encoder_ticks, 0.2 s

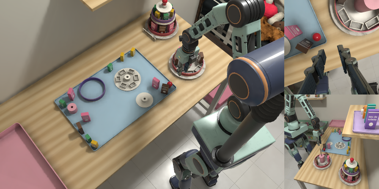R joints 3 27 6 126 -6 27 0, 415 14 164, 0 0 -100, 14 -99 0, 32. Torso joints 442. Base. Camera -231 583 1374, 44 -22 -87, -43 -90 2
2085,2361,2117,3479,1976,2353,2045,32,442,0,0,2048

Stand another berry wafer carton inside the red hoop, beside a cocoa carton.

2018,2383,2133,3441,1959,2375,2065,32,442,0,0,2048
